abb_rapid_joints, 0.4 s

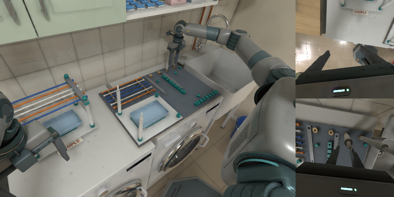R joints 84 62 -85 76 -93 89 32, 637 -552 106, 0 1 -100, -30 -95 0, 43. L joints 115 67 -102 107 -78 98 -140, 532 434 265, 0 0 -100, 0 -100 0, 128. Torso joints 729. Base. Camera 232 421 736, 37 -61 -70, -81 -58 7
T_ROB_R: MoveAbsJ [83.8,62.0,-84.5,76.0,-92.6,89.1,31.6], vmax, fine, tool0;
T_ROB_R: g_MoveTo 43.4;
T_ROB_L: MoveAbsJ [114.8,67.0,-101.5,106.6,-77.6,98.0,-140.4], vmax, fine, tool0;
T_ROB_L: g_MoveTo 128.0;
Set_torso [729.2];
Set_base [0.0,0.0,0.0];

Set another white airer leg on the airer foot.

T_ROB_R: MoveAbsJ [84.6,55.6,-84.3,62.6,-93.1,89.5,24.6], vmax, fine, tool0;
Set_base [-0.1,-0.1,0.0];
